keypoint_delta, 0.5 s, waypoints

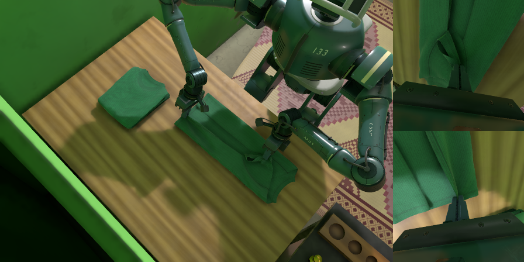R -9 1278 650, -19 97 -18, -67 -26 -69, 2. L 300 1264 474, -20 94 -28, 62 34 71, 2. Base. Camera 1304, 3 91 41, 100 -3 0

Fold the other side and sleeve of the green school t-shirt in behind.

R500500500497499497503501503 L500507523501496482512497485
